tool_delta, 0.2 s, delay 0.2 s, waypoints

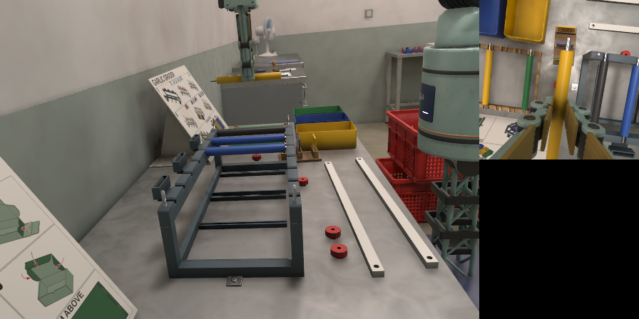R 14 109 1055, 1 100 2, -11 2 -99, 19. Base. Camera 372, -3 32 95, 100 9 0

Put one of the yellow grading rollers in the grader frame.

R501650530498500498492 B500500500
